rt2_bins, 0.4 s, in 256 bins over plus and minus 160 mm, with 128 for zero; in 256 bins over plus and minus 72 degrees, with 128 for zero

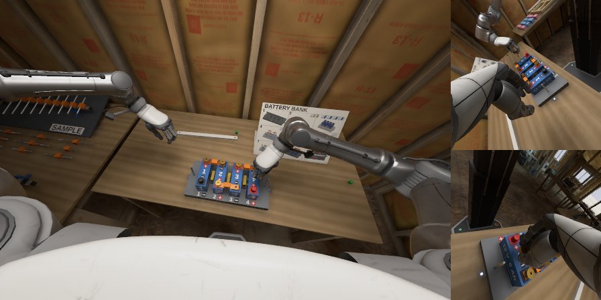R 419 -124 175, 0 0 -100, -61 79 -1, 17, tips 16 32 134, 26 64 135, 7 67 135, -11 47 60. L 506 299 263, 0 0 -100, 20 98 0, 28, tips 15 -28 134, 26 -72 135, 7 -73 135, -11 -44 71. Base. Head 5 55. Camera 128 7 760, 57 5 -82, 9 -100 0

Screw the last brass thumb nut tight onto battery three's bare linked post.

0 107 184 134 128 127 158 249 128 128 128 128 128 128 128 128 128 128 128 128 128 128 128 128 128 128 185 128 128 128 128 128 128 128 128 128 128 128 128 128 128 128 128 128
